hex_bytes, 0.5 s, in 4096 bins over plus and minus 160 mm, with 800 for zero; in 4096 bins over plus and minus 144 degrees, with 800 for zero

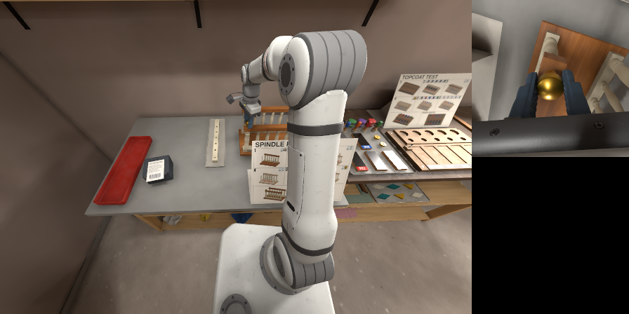R 58 485 582, 0 100 0, -42 0 91, 26. Base. Camera 706, 0 79 62, 100 0 0

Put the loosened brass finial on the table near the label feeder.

7FF8037E08037FF4C8FF0800800800
